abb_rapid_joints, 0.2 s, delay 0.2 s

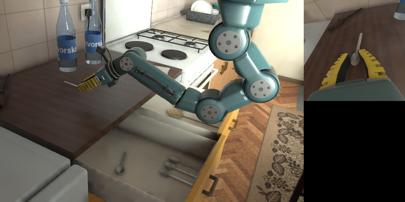R joints 57 -44 80 80 8 -61 171, 233 -420 914, 54 -61 -58, -75 -66 0, 23. Torso joints 226. Base. Camera 646 423 1359, -59 -65 -47, -77 63 9
MoveAbsJ [57.1,-44.4,79.8,79.8,7.7,-61.1,171.4], vmax, fine, tool0;
g_MoveTo 23.0;
Set_torso [225.5];
Set_base [0.0,0.0,0.0];

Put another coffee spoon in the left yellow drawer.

MoveAbsJ [57.4,-49.5,80.1,85.1,10.4,-61.5,168.6], vmax, fine, tool0;
g_MoveTo 17.4;
